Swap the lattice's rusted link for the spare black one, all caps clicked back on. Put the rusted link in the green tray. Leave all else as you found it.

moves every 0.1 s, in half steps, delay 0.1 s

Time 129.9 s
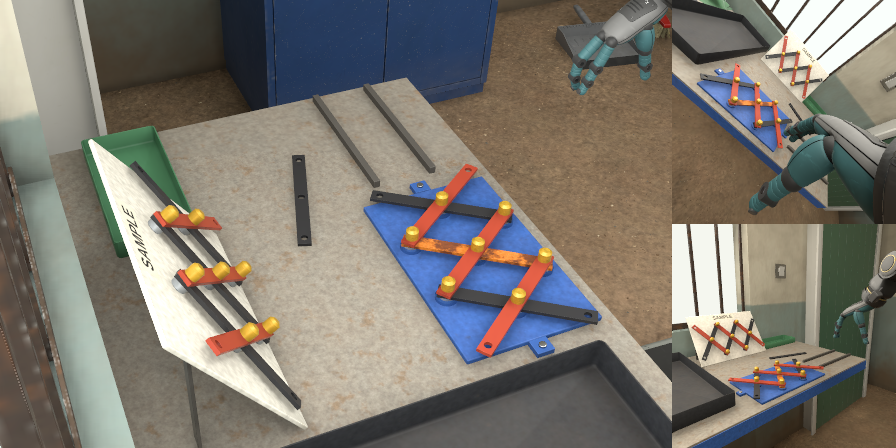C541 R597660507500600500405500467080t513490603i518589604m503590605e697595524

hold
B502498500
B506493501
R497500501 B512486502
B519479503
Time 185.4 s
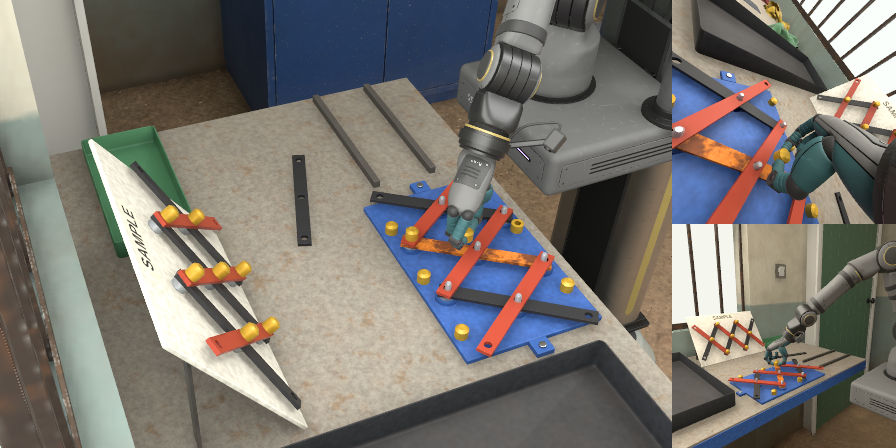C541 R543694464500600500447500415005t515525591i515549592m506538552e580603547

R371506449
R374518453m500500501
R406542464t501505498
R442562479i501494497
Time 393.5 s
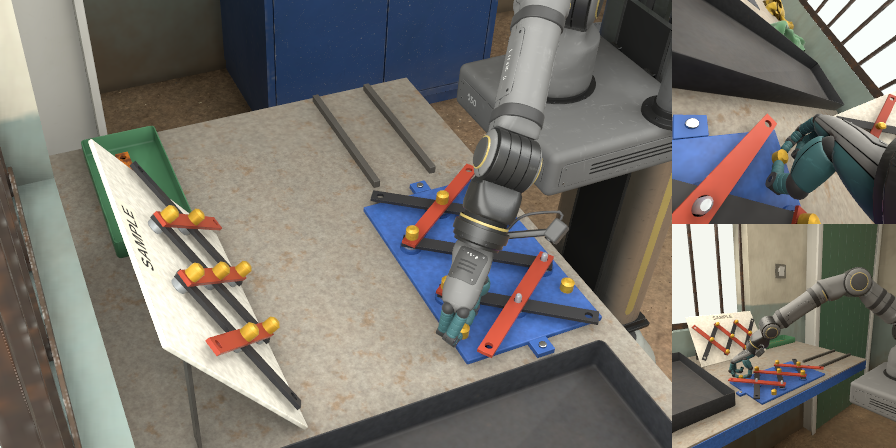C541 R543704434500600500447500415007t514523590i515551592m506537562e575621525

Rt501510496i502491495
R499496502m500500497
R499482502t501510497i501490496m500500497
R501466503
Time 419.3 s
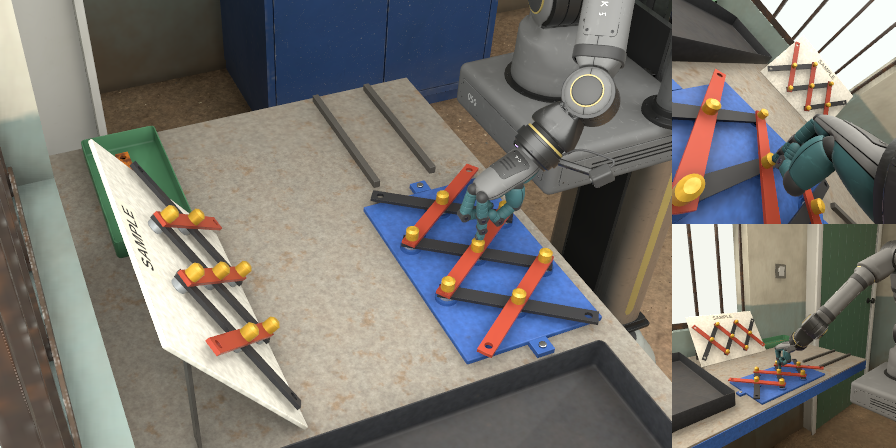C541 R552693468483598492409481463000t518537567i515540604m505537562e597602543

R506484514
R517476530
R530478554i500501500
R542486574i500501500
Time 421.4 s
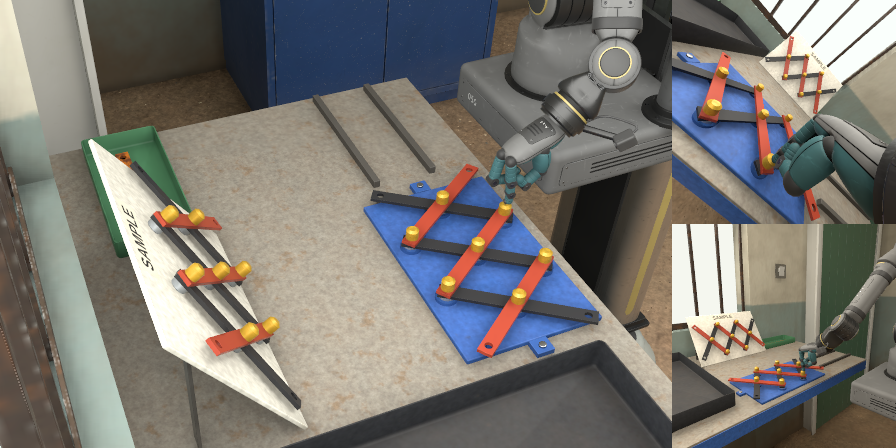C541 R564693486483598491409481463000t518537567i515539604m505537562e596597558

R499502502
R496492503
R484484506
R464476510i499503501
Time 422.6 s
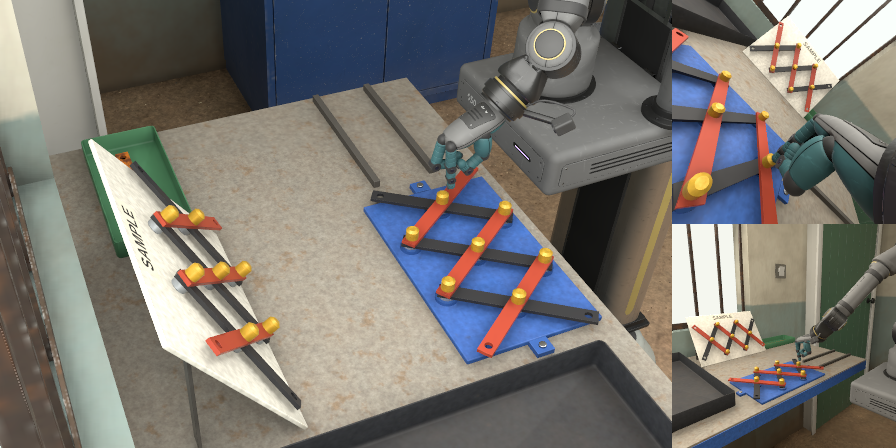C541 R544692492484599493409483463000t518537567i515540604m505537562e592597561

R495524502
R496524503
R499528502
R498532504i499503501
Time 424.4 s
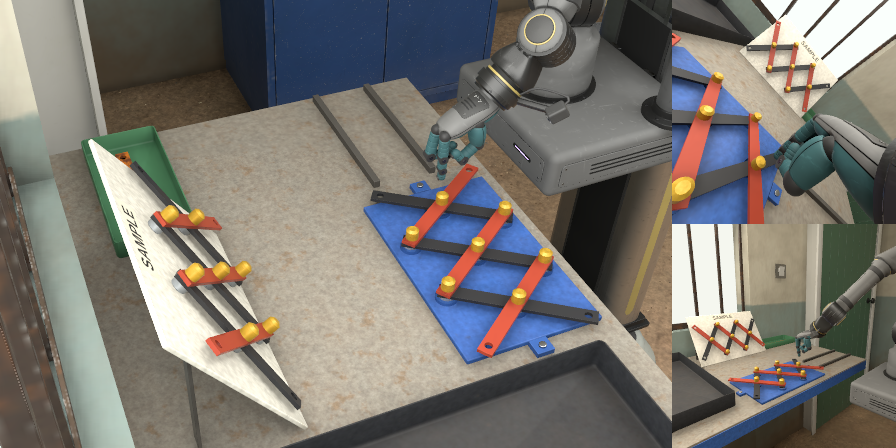C541 R543684494488599495408487463000t518537567i514545606m505537562e591596570

R497432563510500480500e481508604
R497448556509500482500e483510587
R498462546507500486500i500499500
R497476530i500498500
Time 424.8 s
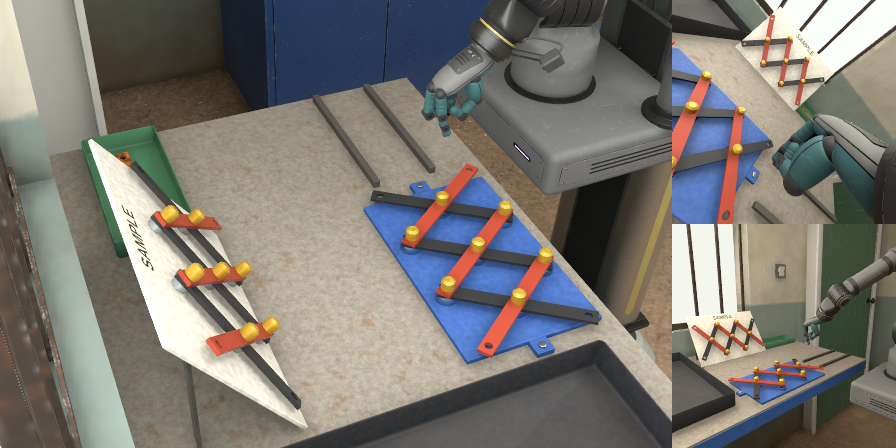C541 R543675503498600499407498462000t518537567i514540604m505537562e589597585

R497488516503500495500i500499500
Ri500501500
Ri500501500
hold
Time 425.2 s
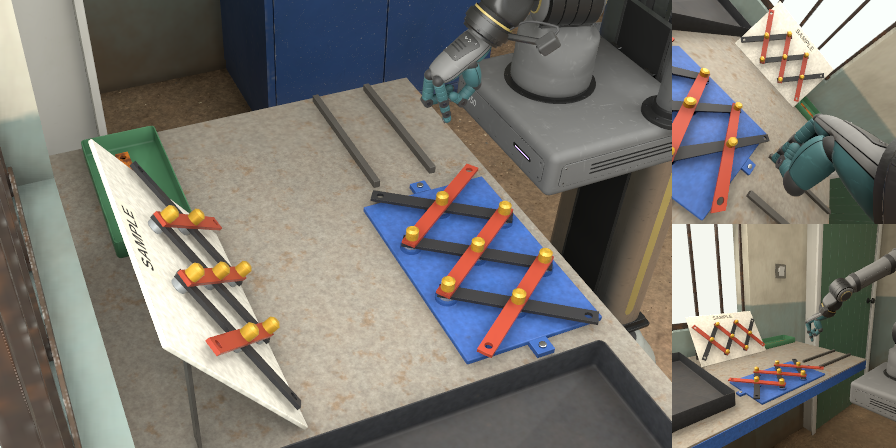C541 R543673505500600500407500462000t518537567i515539604m505537562e588598587

hold
Rt500500502i499504502
Rt499498515i499517504m499501510
Rt497484533i499532504m499510528
Rt496464534i502541500m498535539
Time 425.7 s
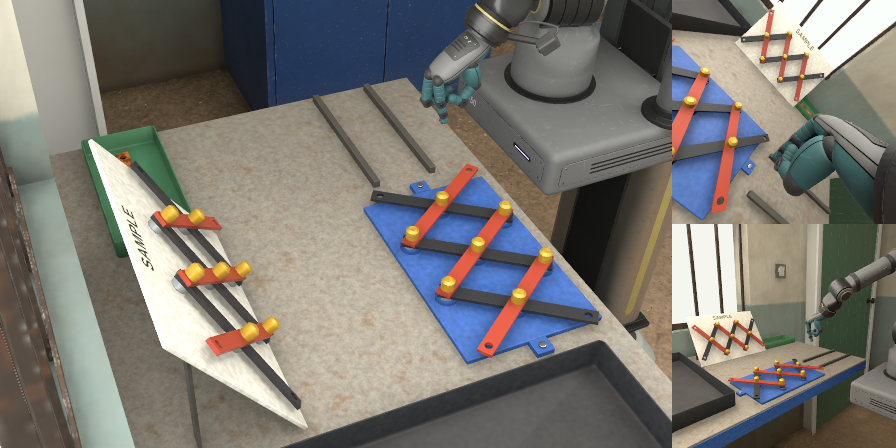C541 R543673505500600500407500462000t517535583i514554608m504537574e588598587

Rt496456521i503535496m499546532
Rt498468506i503521496m499541515
Rt499482498i502511497m500524502
Rm500511499
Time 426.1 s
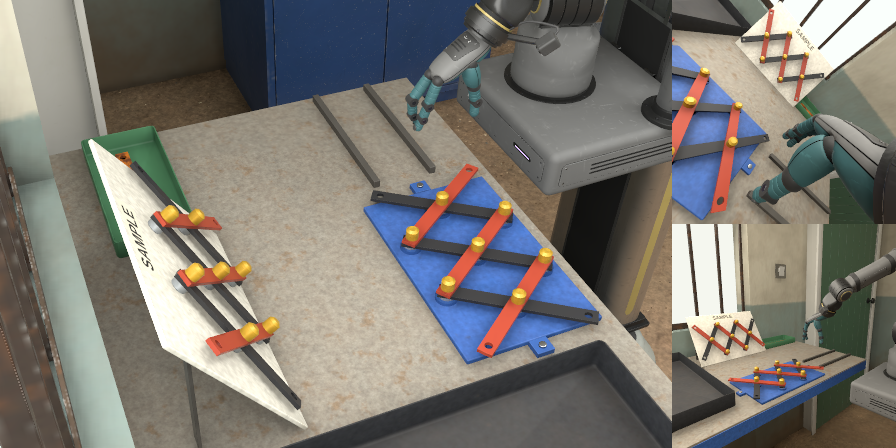C541 R543674505500600500407500462079t513493604i517587605m503585606e588598587

Rt500496499
hold
hold
hold
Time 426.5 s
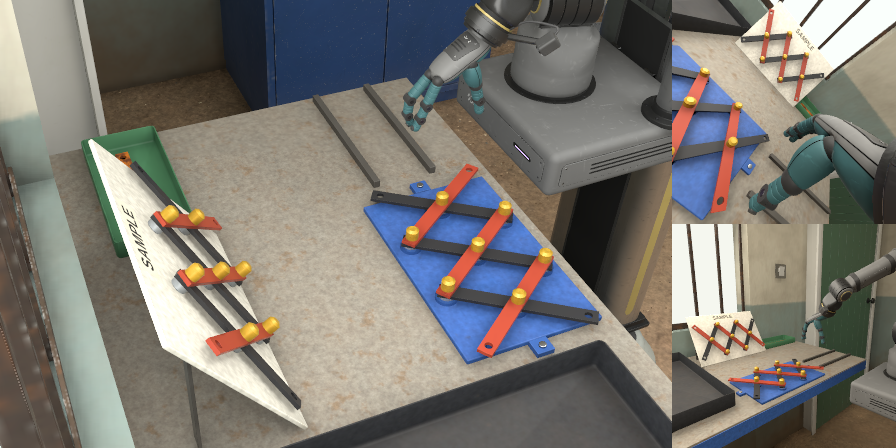C541 R543674505500600500407500462080t513489603i517588605m503589605e588598587

hold
hold
hold
hold
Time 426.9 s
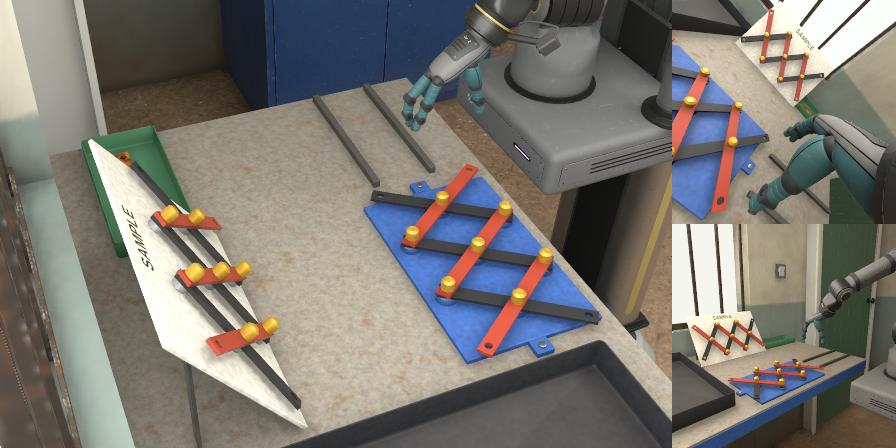C541 R543674505500600500407500462080t513489603i517588605m503589605e588598587

hold
hold
hold
hold
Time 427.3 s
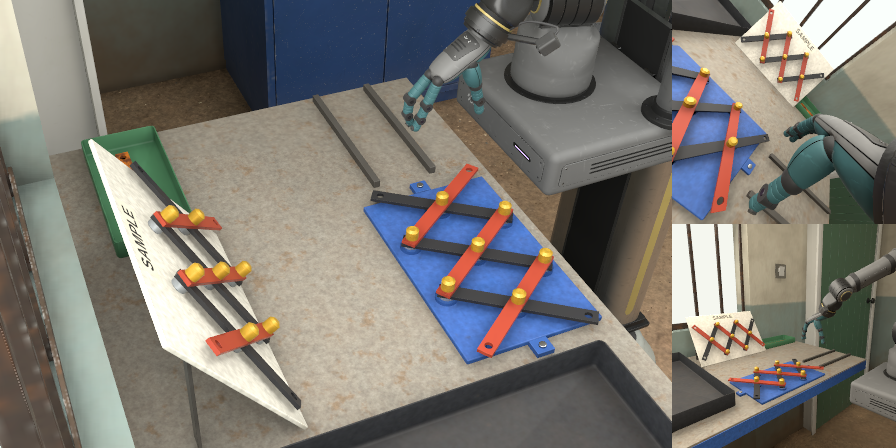C541 R543674505500600500407500462080t513489603i517588605m503589605e588598587

done
